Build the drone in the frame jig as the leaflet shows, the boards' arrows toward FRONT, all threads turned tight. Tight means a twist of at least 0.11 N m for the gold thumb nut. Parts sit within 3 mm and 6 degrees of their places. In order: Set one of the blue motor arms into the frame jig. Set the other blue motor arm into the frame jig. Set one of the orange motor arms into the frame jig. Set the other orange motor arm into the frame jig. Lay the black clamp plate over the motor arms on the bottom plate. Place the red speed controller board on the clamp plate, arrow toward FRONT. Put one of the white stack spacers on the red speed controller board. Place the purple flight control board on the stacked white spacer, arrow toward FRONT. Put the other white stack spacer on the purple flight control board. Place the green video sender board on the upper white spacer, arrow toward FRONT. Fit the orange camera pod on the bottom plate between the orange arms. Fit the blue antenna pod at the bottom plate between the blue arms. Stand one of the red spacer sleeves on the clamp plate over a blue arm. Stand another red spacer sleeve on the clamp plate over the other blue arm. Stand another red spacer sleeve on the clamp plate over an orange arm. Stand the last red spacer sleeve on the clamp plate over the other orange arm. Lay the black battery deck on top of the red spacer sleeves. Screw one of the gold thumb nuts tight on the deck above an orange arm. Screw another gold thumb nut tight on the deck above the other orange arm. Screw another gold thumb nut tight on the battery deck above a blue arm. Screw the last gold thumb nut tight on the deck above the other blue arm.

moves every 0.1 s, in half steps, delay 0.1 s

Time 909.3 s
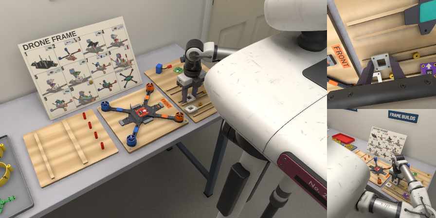C545 R534696468500600500582500557040e622639449

R493452497
R476432487
R452432476
R420450460
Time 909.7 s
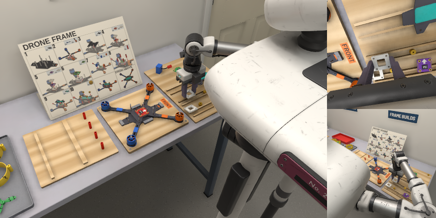C545 R531686466500600500582500557040e618632451

R398474448
R385492441
R383498441
R385500441e378490544
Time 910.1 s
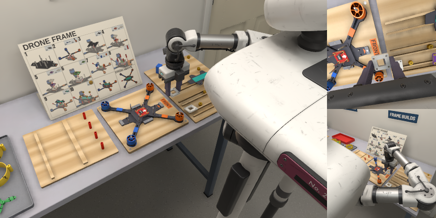C545 R510681456501600500582499557040e597627462

R391502444
R407508452
R430514464
R457520480
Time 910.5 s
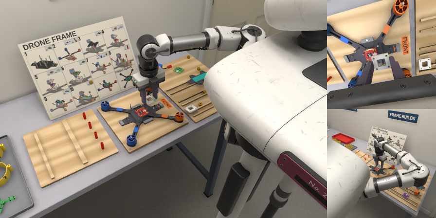C545 R489682446501600500582500557040e575626468

R481524490
R496516497
hold
hold
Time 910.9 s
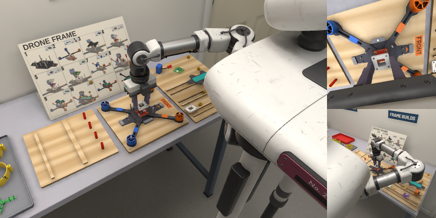C545 R486685444500600500582500557040e573627468

hold
R502502502
R502504502502500502500
R500508500
R500510500
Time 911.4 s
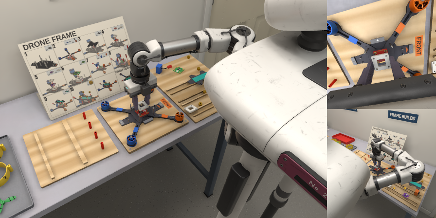C545 R486686444499600500582500557040e573627468

R500512500
R500512500
R500512500
R500512500
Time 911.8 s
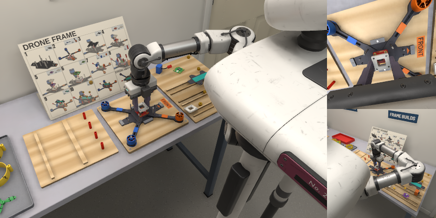C545 R486688444499600500582500557040e573628469

R500512500
R500512500
R500512500
R500512500
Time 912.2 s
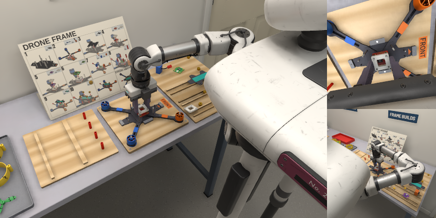C545 R486690444499600500582500557040e573629469

R500512500
R500510500
R500506500
R500504500
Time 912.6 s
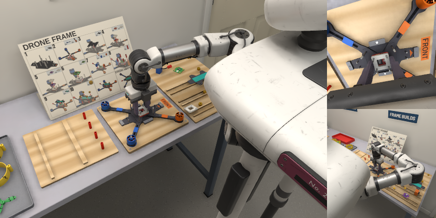C545 R486693444499600500582500557040e573630469

hold
hold
R500500500
hold
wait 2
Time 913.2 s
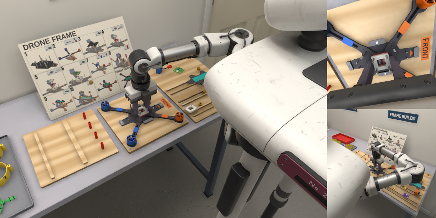C545 R486693444499600500582500557040e573630469

R500500500500500500510
R500500500500500500508
hold
hold
hold
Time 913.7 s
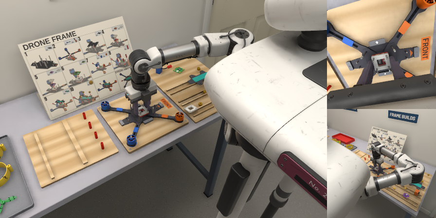C545 R486693444499600500582500557050e573630469

hold
R500498500
R500480500
R502458500
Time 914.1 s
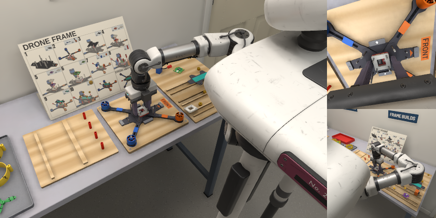C545 R486692444499600500582500557048e573630469

R507446503500492500500
R517450507498482498500
R537464517496458497500
R558478525494434497503
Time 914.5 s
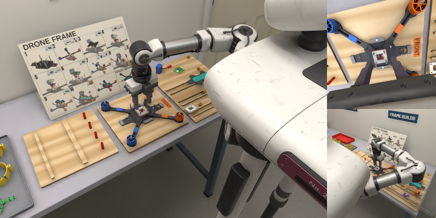C545 R488682445500600500577500564048e577626468

R576490531492416498500
R581496534490406498500e578544488
R585500535490402498500e581542483
R585500537490402500500e578514474
